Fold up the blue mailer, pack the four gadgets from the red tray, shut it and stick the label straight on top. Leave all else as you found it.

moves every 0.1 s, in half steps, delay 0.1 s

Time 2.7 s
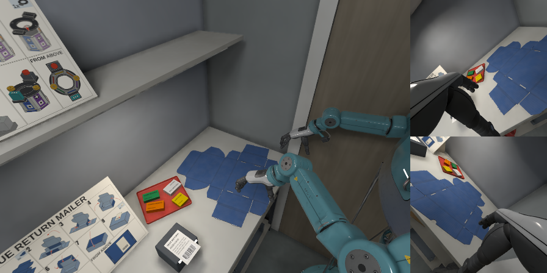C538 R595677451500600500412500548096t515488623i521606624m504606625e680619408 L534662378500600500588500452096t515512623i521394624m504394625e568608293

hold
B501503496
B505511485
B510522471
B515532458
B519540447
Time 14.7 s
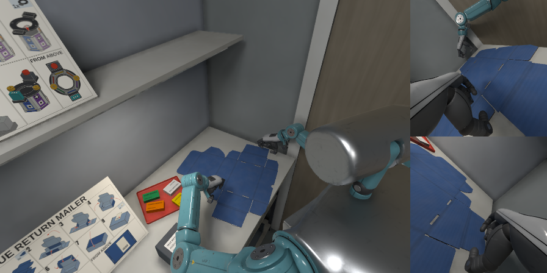C538 R572712485493600506424491564027t516518607i516576608m506544574e634676410 L499712416506600506436509424027t516482606i516424607m506457574e478672326

R498544500 L504544501
R490528497 L512528504
R481512489500498500500 L517514507
R484504473500490500500 L507506507
R494502457500482500500 L491502503
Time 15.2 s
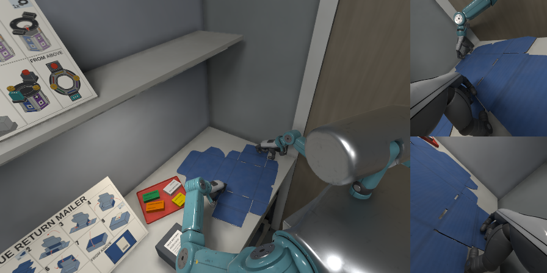C538 R569718483493600506422491562027t515518607i516576608m506544574e633678408 L501718417506600506436508424027t516482606i516424607m506457574e481674326

R502502446498478500500 L480502501
R503502442498474500500 L474502500
R503502440500474500500t503499500 L472502500
R503502438500474500500 L474502500
R503502438498474500500t504499500 L475502502
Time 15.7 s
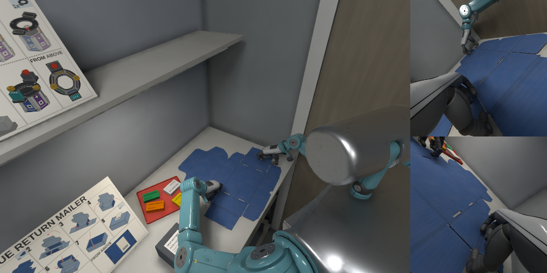C538 R571718468492600504410491543027t514518606i516576608m506544574e641681403 L495718417506600506436508424027t516482606i516424607m506457574e479672327

R501502438498474500500t504500500 L477502503
R501502438500476500500 L478502501
R501502438500476500500 L480502501t500499500
R499502439498476500500 L481502503
R497502439498476502500t503501499 L483502505
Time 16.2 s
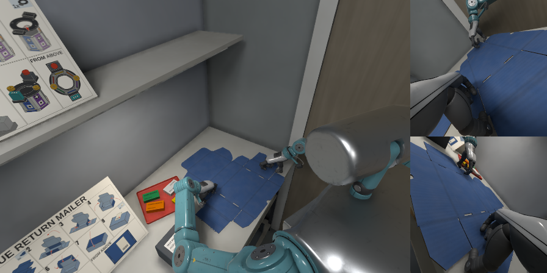C538 R572718452492600503403492521028t516517607i516576608m506544574e649682398 L489718417506600506436508424027t516482606i516424607m506457574e478671328

R498502437498476502500 L483502504
R498502437498476500500t503502499 L485502504
R496502437498476500500 L487502504
R493500438500476502500 L489502504t502499500
R493500438500476502500 L489502504
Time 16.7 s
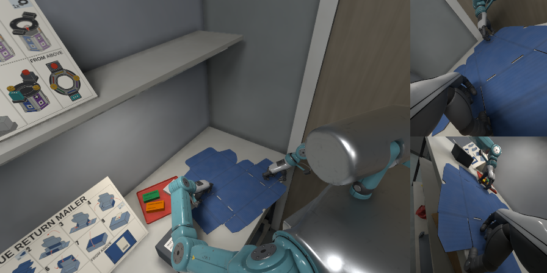C538 R572718436492600500400492500028t517517607i516576608m506544574e654682395 L484718418505600506436508424027t515482607i516424607m506457574e478669329

R493502438498478500500t501502499 L491502505
R494502445498480500500 L491502505
R493500450500482500500t500502499 L493502505
R495500469500488500500 Lt503499500
Rt499502499
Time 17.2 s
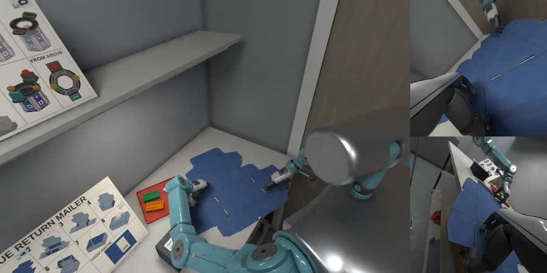C538 R571718423492600499402492483027t518518606i516576608m506544574e657683392 L481718419506600506436508424027t515482607i516424607m506457574e478668331

L502502500
Rt499502499
R498498502t499502500 L502500500
R504484503t498502500e500500498 L494486499
R511468508 L487470494
R521468538 L477466468
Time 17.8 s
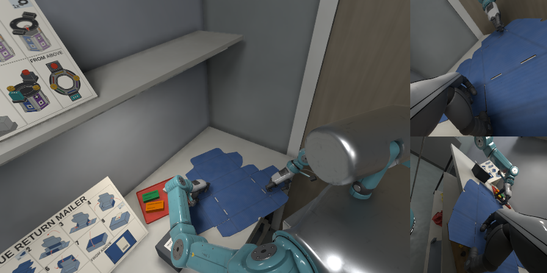C538 R572716423492600499402492482026t516519606i516576608m506544574e657682392 L481716419506600506436508424027t518482607i516424607m506457574e476667330

R525478573t500499500 L469478441t499500500
R526488597500502500500 L466490420500502500500
R522494605 L467494414t498501500
R523500603500502500500t500499500 L469500414
R521506590 L471508425
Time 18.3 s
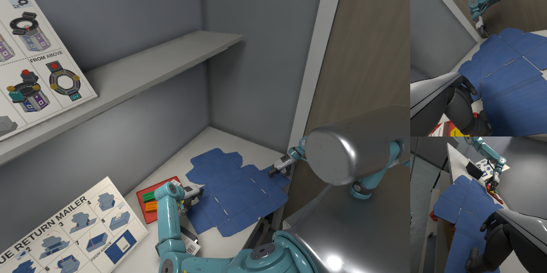C538 R578712444492600498402491483026t516519606i516576608m506544574e653676404 L472712401505600507435509424027t517482607i516424607m506457574e469668311

R514518557 L481520453
R507530523 L491530478
R501536506 L499534496
R500530502 L500530500
R500518500 L502518500
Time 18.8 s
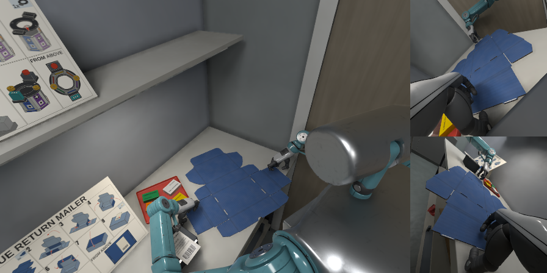C538 R580718455492600498402491484027t516518606i516576608m506544574e650675406 L469718392506600506435509424027t516482607i516424607m506457574e469670306

hold
L500510500
hold
R500508498
R501506492 L507508495
R500502486t501499501 L512504490
